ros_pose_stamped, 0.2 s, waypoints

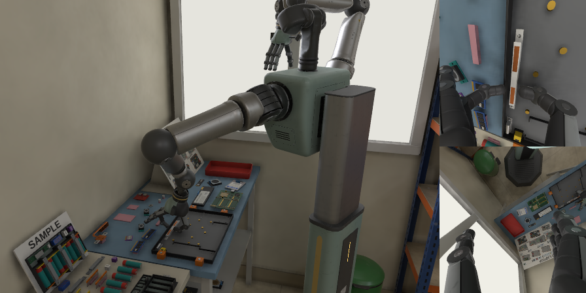R 292 -179 604, 0 0 -100, 0 100 0, 126, tips 0 -75 145, 23 74 147, 0 74 147, -23 74 147. L 371 383 15, 25 13 -96, -83 -47 -28, 19, tips 0 18 129, 23 -96 135, 0 -19 130, -23 -97 133. Base. Camera -615 1117 790, 66 -67 -34, -71 -70 0
right_pose: {position: {x: 0.2925, y: -0.1786, z: 0.6036}, orientation: {x: 0.001, y: -1.000, z: -0.001, w: 0.000}}
right_gripper: {position: 0.1261}
right_thumb: {thumb_x: 0.0000, thumb_y: -0.0753, thumb_z: 0.1451}
right_index: {index_x: 0.0230, index_y: 0.0737, index_z: 0.1467}
right_middle: {middle_x: 0.0000, middle_y: 0.0736, middle_z: 0.1467}
right_ring: {ring_x: -0.0230, ring_y: 0.0736, ring_z: 0.1467}
left_pose: {position: {x: 0.3713, y: 0.3833, z: 0.0147}, orientation: {x: -0.855, y: 0.499, z: -0.074, w: 0.122}}
left_gripper: {position: 0.0188}
left_thumb: {thumb_x: 0.0000, thumb_y: 0.0176, thumb_z: 0.1286}
left_index: {index_x: 0.0230, index_y: -0.0956, index_z: 0.1351}
left_middle: {middle_x: 0.0000, middle_y: -0.0189, middle_z: 0.1303}
left_ring: {ring_x: -0.0230, ring_y: -0.0972, ring_z: 0.1334}
base: {forward: 0.0000, left: 0.0000, turn_left: 0.000}

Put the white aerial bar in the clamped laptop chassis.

right_pose: {position: {x: 0.2923, y: -0.1786, z: 0.6037}, orientation: {x: 0.001, y: -1.000, z: -0.001, w: 0.000}}
left_pose: {position: {x: 0.3715, y: 0.3833, z: 0.0207}, orientation: {x: -0.855, y: 0.499, z: -0.074, w: 0.122}}
left_gripper: {position: 0.0162}
left_index: {index_x: 0.0230, index_y: -0.1016, index_z: 0.1291}
left_middle: {middle_x: 0.0000, middle_y: -0.0159, middle_z: 0.1303}
left_ring: {ring_x: -0.0230, ring_y: -0.1022, ring_z: 0.1299}
base: {forward: -0.0001, left: 0.0001, turn_left: 0.000}
